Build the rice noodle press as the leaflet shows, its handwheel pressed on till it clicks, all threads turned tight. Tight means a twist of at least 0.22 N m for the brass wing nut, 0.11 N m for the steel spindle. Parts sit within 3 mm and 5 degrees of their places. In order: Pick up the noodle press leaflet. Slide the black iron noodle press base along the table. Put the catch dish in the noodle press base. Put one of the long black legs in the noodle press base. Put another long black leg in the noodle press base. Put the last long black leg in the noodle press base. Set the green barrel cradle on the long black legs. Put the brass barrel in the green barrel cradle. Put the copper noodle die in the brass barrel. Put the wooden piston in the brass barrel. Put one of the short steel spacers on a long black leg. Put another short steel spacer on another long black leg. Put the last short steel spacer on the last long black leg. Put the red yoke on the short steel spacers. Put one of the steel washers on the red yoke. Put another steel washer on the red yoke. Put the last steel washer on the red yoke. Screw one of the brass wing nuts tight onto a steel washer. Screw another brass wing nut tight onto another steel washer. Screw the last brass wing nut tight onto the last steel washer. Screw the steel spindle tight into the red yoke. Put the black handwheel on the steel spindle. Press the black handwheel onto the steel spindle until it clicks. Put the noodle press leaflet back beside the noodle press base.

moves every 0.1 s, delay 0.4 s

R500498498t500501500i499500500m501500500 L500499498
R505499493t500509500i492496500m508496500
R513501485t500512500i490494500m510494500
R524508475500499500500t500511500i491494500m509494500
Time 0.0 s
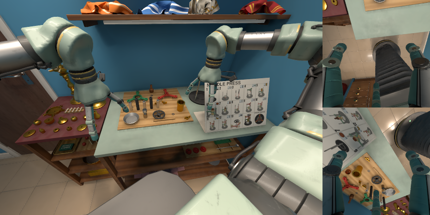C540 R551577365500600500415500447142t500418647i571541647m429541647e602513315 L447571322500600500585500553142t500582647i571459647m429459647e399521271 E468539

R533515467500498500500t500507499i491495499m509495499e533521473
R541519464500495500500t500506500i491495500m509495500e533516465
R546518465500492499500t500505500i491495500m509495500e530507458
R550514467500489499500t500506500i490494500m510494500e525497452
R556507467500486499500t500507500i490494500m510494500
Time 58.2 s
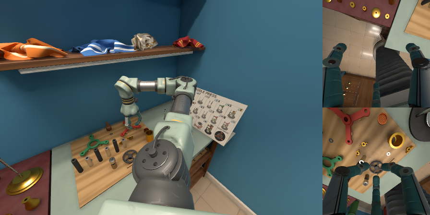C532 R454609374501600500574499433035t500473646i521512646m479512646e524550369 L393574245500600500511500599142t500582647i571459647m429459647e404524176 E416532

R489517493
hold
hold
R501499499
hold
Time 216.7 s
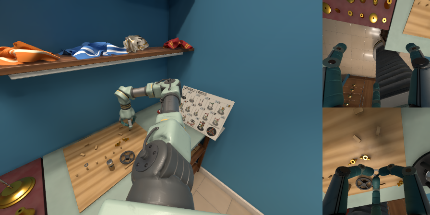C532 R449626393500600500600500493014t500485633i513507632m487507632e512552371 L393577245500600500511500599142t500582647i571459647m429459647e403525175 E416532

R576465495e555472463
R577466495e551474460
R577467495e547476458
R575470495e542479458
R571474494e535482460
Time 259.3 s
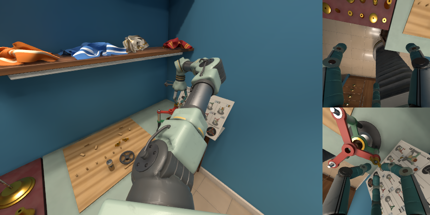C532 R530595423500600500563500578029t500478647i519511646m480511647e546528355 L393577245500600500511500599142t500582647i571459647m429459647e403525175 E416532

R497499494501569500500e503502499
R496499495501572500500
R495499496501572500500i499500501
R494499497500572500500t500499500
R494499499500572500500i499500500
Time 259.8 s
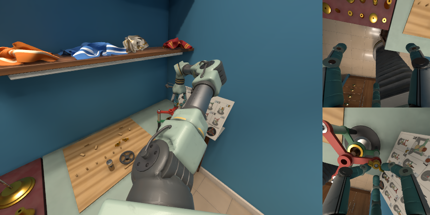C532 R529600422500600500589500546029t500478647i520511646m480511647e547530354 L393577245500600500511500599142t500582647i571459647m429459647e403525175 E416532

R494499500500573500500e495503504
R495499501500573500500e496505504
R495499502500573500500
R496499504500572500500
R497498505500572500500
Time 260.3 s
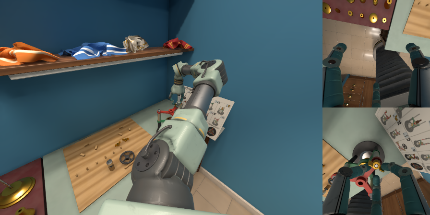C532 R527600421500600500584500446029t500478646i520511647m480511647e547530354 L393577245500600500511500599142t500582647i571459647m429459647e403525175 E416532

R499498505501573500500
R500499505501573500500e493506507
R502499505501573500500t500499501e494506506
R503499505500572500500e494508505
R504498505500572500500e493507506
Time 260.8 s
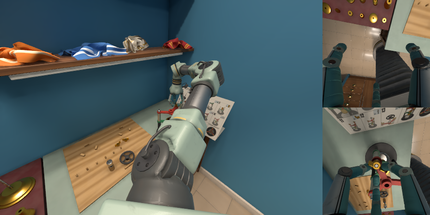C532 R524600422500600500495500400029t500478646i520511647m480511647e545531356 L393577245500600500511500599142t500582647i571459647m429459647e403525175 E416532

R505499504500572500500i498500499
R506499503500573500500
R507499501500573500500
R508498500500573500500
R508498499500572500500
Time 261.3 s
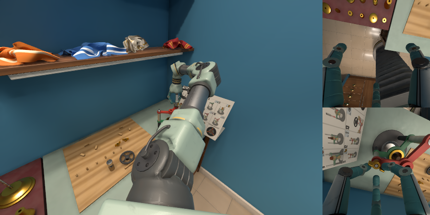C532 R524600425500600500411500455030t500477647i520511647m480511647e543532357 L393577245500600500511500599142t500582647i571459647m429459647e403525175 E416532

R508498497501572500500e504503499
R507499496501568500500
R506499496501559500500t500500499
R504499496500545500500
R502498497500526500500i498501500
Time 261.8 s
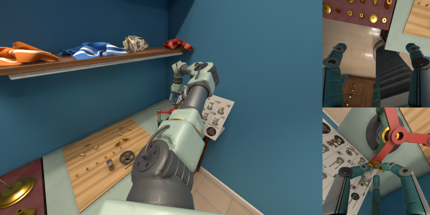C532 R527600426500600500412500547030t500477647i520511646m480511647e542533358 L393577245500600500511500599142t500582647i571459647m429459647e403525175 E416532

R501498498500512500500
Ri498501500
Ri498500500
hold
R501496499500494501500
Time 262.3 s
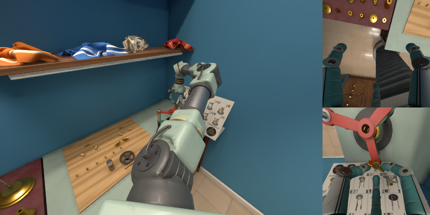C532 R529600425500600500481500598030t500477646i520511646m480511647e544533357 L393577245500600500511500599142t500582647i571459647m429459647e403525175 E416532

R500490500500481500500
R498485501500464500500
R496483501500447500500
R495486501500436500500i501500500e491497504
R495491500500430500500e494500503
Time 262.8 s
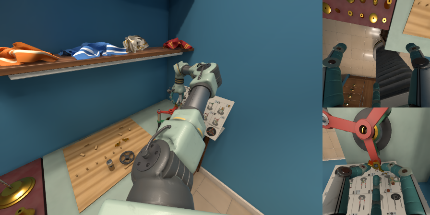C532 R529600425500600500483500599029t500477646i519511647m480511647e545533357 L393577245500600500511500599142t500582647i571459647m429459647e403525175 E416532

R495495498500428500500
R496498497500428500500
R497498496500428500500
R499498495500428500500
R499498495500428500500
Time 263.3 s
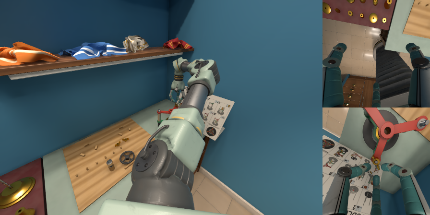C532 R527595426500600500422500562029t500477646i519512647m480511647e542530357 L393577245500600500511500599142t500582647i571459647m429459647e403525175 E416532

R500499495500428500500e501502501
R501499496500428500500e501503501
R501499497500428501500e501503500
R501498497500428500500
R500498497500428500500
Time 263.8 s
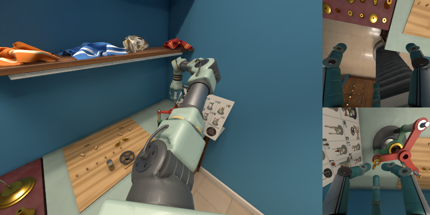C532 R525595425500600500407500463029t500477646i519512647m480511647e542529357 L393577245500600500511500599142t500582647i571459647m429459647e403525175 E416532

R500498498500428500500
R500499498500428500500e498503503
R500499498500428500500
R499499498500428500500
R499498497500428500500
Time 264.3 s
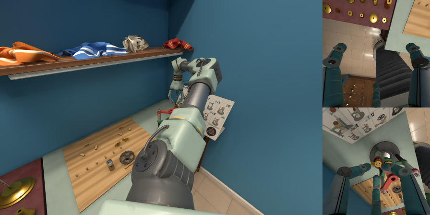C532 R525595424500600500485500401029t500477646i519512647m480511647e543528356 L393577245500600500511500599142t500582647i571459647m429459647e403525175 E416532

R499498497500428500500
R498498495500428501500e501502500
R499499495500428501500e502503500
R500499494500428500500e503502499
R502498494500428500500e502499498
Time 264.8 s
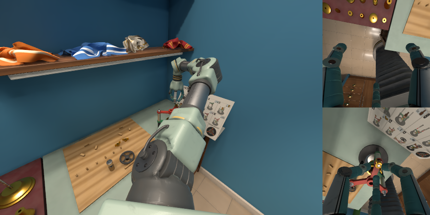C532 R525595424500600500578500438029t500477646i519512647m480511647e543528356 L393577245500600500511500599142t500582647i571459647m429459647e403525175 E416532

R503498493500434500500e503499498
R503498494500446500500
R503502496500463500500
R502509497500480500500
R501515499500495500500
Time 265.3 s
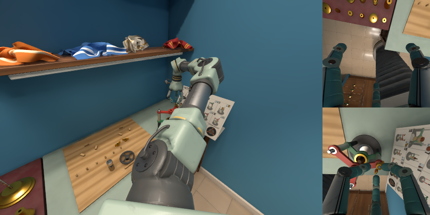C532 R524595423500600500593500537029t500477646i519512647m480511647e544528355 L393577245500600500511500599142t500582647i571459647m429459647e403525175 E416532

R500515500500510500500
R499510501500527500500
R498504502500546500500
R498500503500561500500e494506505
R499499504500570500500
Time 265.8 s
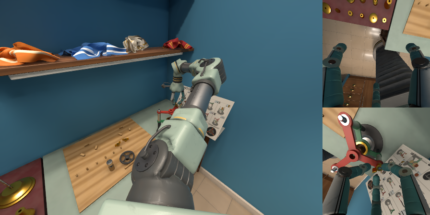C532 R525597422500600500561500579029t500477646i519512647m480511647e546529355 L393577245500600500511500599142t500582647i571459647m429459647e403525175 E416532

R500499505501572500500
R501499506501573500500m500498499
R502498505501573500500
R504498505500574500500e493506505
R505498504500573500500e495508505
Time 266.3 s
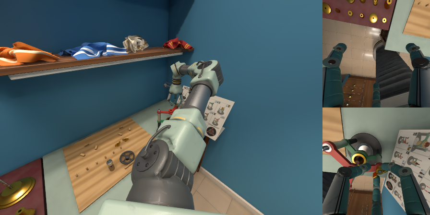C532 R524600423500600500593500536030t500477646i520511647m480513647e545531356 L393577245500600500511500599142t500582647i571459647m429459647e403525175 E416532

R506499503500573501500m501497500
R507499501500573500500
R507498500500574500500m501496499
R507498499500573500500
R507499498500573500500i499502499e502503499
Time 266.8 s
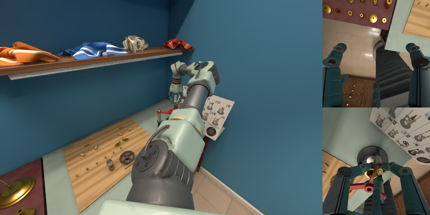C532 R525600426500600500570500428030t500477646i520511647m480513647e542532358 L393577245500600500511500599142t500582647i571459647m429459647e403525175 E416532

R507499496501573500500e504501499
R507499494500574500500e505502498
R506498493500573500500i498501500m500498500e505500498
R504498493500573500500e505501498
R503498493500573500500e505500497
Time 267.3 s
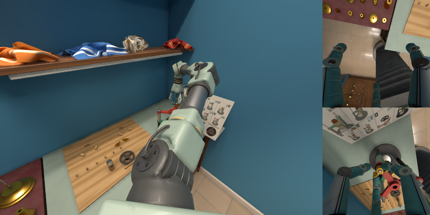C532 R527600426500600500472500404029t500477646i520511647m481511646e543533358 L393577245500600500511500599142t500582647i571459647m429459647e403525175 E416532

R501499492500574500500e504500498
R500499492500574500500m500499500e503500498
R498498492500574500500e503500498
R497498493500573500500m501500500
R496498494500573500500m501501500
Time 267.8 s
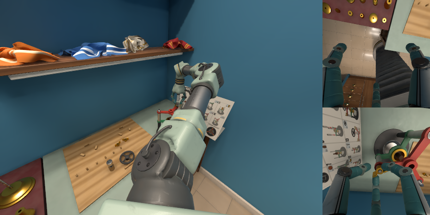C532 R529601424500600500402500478029t500477646i520511646m480510646e546533356 L393577245500600500511500599142t500582647i571459647m429459647e403525175 E416532

R496499495500569500500i499502501
R496499496500560501500
R497499497500546501500e500503501
R499499498500527501500i499503500
R500499499500512500500
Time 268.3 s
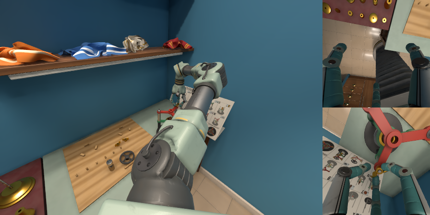C532 R528600422500600500434500575029t500477646i519511646m480510647e548532354 L393577245500600500511500599142t500582647i571459647m429459647e403525175 E416532

hold
Ri500502500
R501498499m500501500
R501496499500494500500m500501500
R503490499500481500500i500502500m499500500
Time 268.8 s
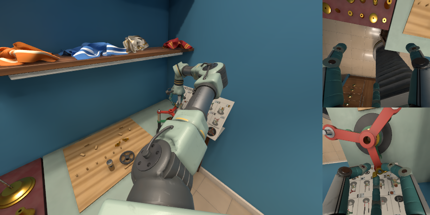C532 R527601421500600500489500599029t500477646i519511647m481511647e549532354 L393577245500600500511500599142t500582647i571459647m429459647e403525175 E416532

R504485500500465500500m500499500
R506482500500449500500
R506485501500439500500i500499500e495496502
R505490503500433500500
R504495505500431500500
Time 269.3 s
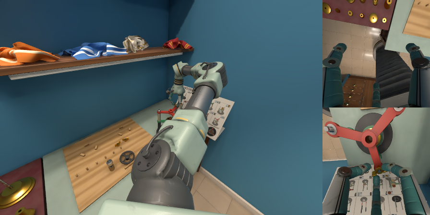C532 R527599421500600500478500598030t500477646i519512647m480512647e548531354 L393577245500600500511500599142t500582647i571459647m429459647e403525175 E416532

R502498506500430500500
R499499506500430500500
R497499505500430500500
R496498504500431500500e492505506
R495498502500431500500
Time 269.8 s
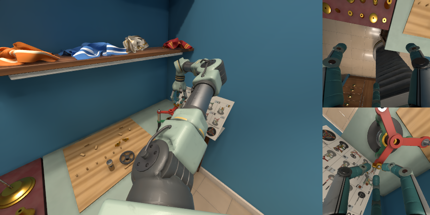C532 R529595423500600500410500544029t500477646i519512647m481511647e547529354 L393577245500600500511500599142t500582647i571459647m429459647e403525175 E416532

R494499500500431500500
R494499497500430501500
R495499495500430501500
R496498494500430500500
R498498493501431500500e503500499
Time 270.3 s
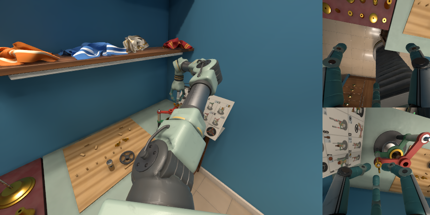C532 R528595425500600500410500456029t500477646i519512647m481511647e544530356 L393577245500600500511500599142t500582647i571459647m429459647e403525175 E416532

R500498492500431500500e505501497
R502498491500431501500
R504498491500431500500
R506499493500430500500
R507499495500430500500
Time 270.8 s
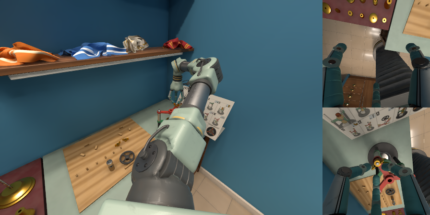C532 R525595424500600500500500400029t500477646i519512647m481511647e544528356 L393577245500600500511500599142t500582647i571459647m429459647e403525175 E416532

R507499497500435500500
R506498498500448500500e501503500
R504501499500464500500
R503509499
R501515499500496500500
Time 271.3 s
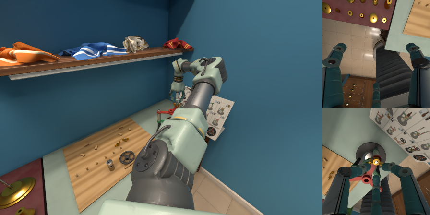C532 R526595421500600500585500447029t500477646i519512647m481511647e546527354 L393577245500600500511500599142t500582647i571459647m429459647e403525175 E416532

R500515498500510500500
R498509498500524500500
R497504498500542500500
R495500499500557500500
R495499500501565500500e497504504
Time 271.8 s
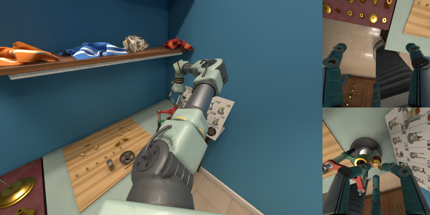C532 R528598421500600500599500484029t500477646i519512647m481511647e547529354 L393577245500600500511500599142t500582647i571459647m429459647e403525175 E416532

R495499501501568500500i500499500e496505505
R495499502501568500500t500501501e496506505
R496499503500569500500
R497498504500569500500
R499499505500569500500i499500499
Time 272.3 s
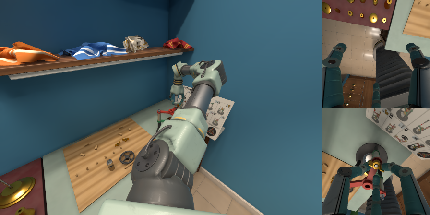C532 R526601421500600500566500425029t500477646i520512647m481511647e547530355 L393577245500600500511500599142t500582647i571459647m429459647e403525175 E416532

R499499505500568500500
R501499505500568500500e494508505
R502499504500568500500i498499499e495507504
R503499504501569500500t500499499e496507505
R504499504501569500500e495504504
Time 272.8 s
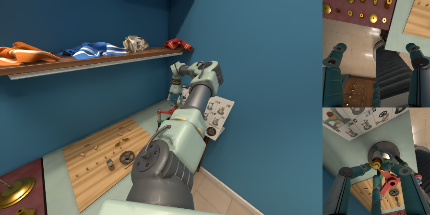C532 R524601423500600500473500404029t500478647i520511647m481511647e545531356 L393577245500600500511500599142t500582647i571459647m429459647e403525175 E416532

R505498503500569500500e494504504
R506498502500569500500e495504503
R507498501500568500500i498500500e497505503
R507498500500568500500i497500500
R507498499501568500500
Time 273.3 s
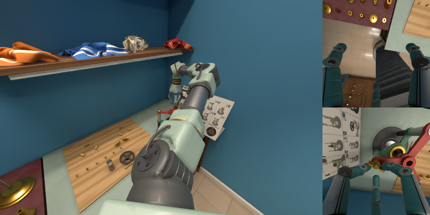C532 R525601426500600500405500470029t500477646i520511646m481511647e543533357 L393577245500600500511500599142t500582647i571459647m429459647e403525175 E416532

R507498497501569500500t500501500
R507498496500565500500
R505499496500556500500
R504499497500542500500
R502499497500525500500
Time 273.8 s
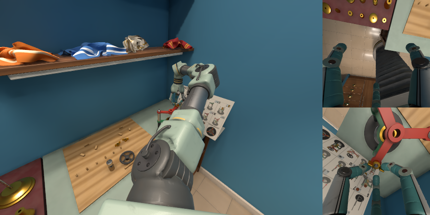C532 R527601426500600500423500564029t500477646i520511647m481511647e543534358 L393577245500600500511500599142t500582647i571459647m429459647e403525175 E416532

R502498498t500501500i498501499
hold
hold
Ri499500499
R500496499501494500500t500501500
